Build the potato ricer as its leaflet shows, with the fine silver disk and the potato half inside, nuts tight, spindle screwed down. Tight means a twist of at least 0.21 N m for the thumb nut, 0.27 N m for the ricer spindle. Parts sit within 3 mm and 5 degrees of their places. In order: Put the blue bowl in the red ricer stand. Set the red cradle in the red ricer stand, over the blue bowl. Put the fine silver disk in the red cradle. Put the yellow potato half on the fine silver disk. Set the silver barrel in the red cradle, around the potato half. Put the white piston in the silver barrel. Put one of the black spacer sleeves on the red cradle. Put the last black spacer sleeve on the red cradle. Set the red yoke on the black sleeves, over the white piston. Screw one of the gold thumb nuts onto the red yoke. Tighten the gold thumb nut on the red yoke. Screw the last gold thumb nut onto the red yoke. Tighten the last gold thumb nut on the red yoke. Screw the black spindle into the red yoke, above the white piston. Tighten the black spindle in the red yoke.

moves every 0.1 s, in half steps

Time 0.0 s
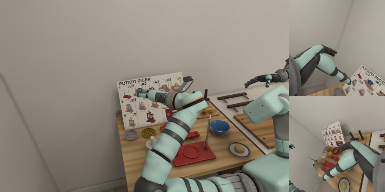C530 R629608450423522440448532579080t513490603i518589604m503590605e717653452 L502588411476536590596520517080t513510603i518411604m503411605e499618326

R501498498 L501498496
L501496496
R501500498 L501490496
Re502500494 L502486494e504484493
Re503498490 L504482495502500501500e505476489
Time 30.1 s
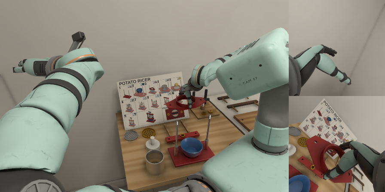C530 R543616435498600502477497597080t513491603i518595601m503593604e620561433 L428540370460536584592520534080t513510603i518411604m503411605e473538268

R523480400
R521498404
R517514428498502499500
R511522453
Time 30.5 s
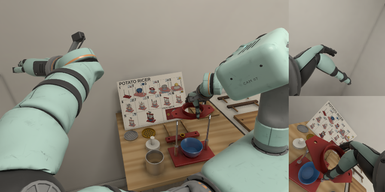C530 R547617417498600502477497597080t513491603i518595601m503593604e616553430 L428540370460536584592520535080t513510603i518411604m503411605e473538268

R507514477
Rt499509502i498484505m502489502
hold
R503496497i498483505m501490502
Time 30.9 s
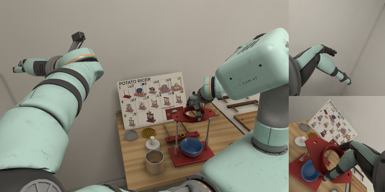C530 R547619416499600502478498597080t512488602i518593602m504591604e614553430 L428540370460536584592520534080t513510603i518411604m503411605e473538268

hold
R502498499t500514503i498486504m501494501
R502504499501500498500
R503512497501502496500
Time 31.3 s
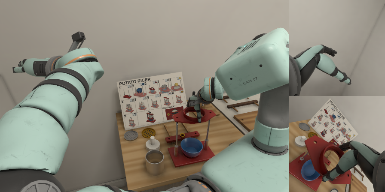C530 R548620415500600502478498597080t512488602i518592602m504591605e613553430 L428540370460536584592520534080t513510603i518411604m503411605e473538268

R503514497
R501510496
R502508499
R502510499
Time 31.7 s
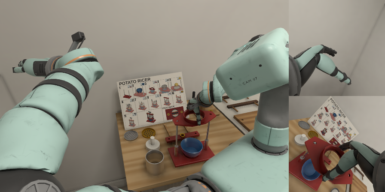C530 R548623415500600502478498598080t513488602i518593602m504591605e611554430 L428540370460536584592520534080t513510603i518411604m503411605e473538268

hold
hold
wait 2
R505492497
R505488497
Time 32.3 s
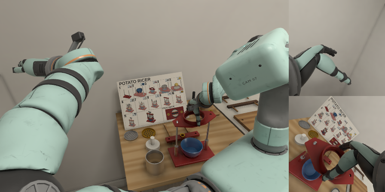C530 R548624415501600502478498598080t514488602i518593602m504591605e610555430 L427540370460536584592520534080t513510603i518411604m503411605e473538268

hold
R502494499t498513502i500486503m500493500
hold
hold
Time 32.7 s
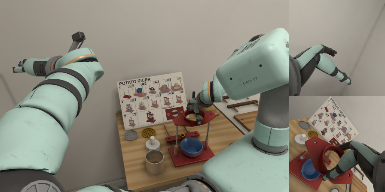C530 R548623415500600502478498598080t513489603i518593602m504592604e611554430 L428540370460536584592520534080t513510603i518411604m503411605e473538268

R502490501501496504500
R503488503500494506500
R503494503500496506500m500491502
R502502501
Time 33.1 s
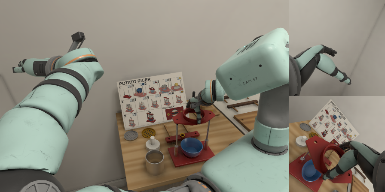C530 R548622416497600502476497597080t513490603i518593601m504593604e614555431 L428540370460536584592520534080t513510603i518411604m503411605e473538268

R502506499
R502506499
R501504498
hold
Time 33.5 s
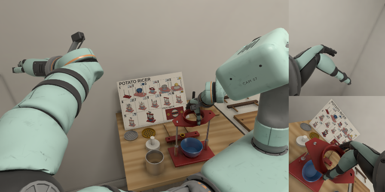C530 R547624415497600502475497597080t513490603i519593601m504593604e613556431 L427540370460536584592520534080t513510603i518411604m503411605e473538268

hold
Rt498510502i498484505m500490502
R504496499
R504492499
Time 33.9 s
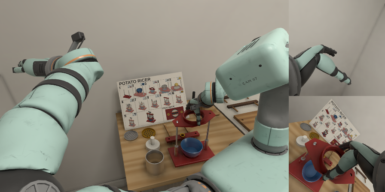C530 R547624416497600502476497597080t513489603i519593602m504592604e613556431 L427540370460536584592520534080t513510603i518411604m503411605e473538268

R504488499
hold
Ri499486504m501493501
hold
hold
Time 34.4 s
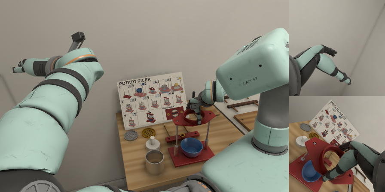C530 R548623416497600502476497597080t513488602i518592602m504591605e614556431 L428540370460536584592520534080t513510603i518411604m503411605e473538268

R502492499499502502500
R502488499500502506500
R502494499
R502504499
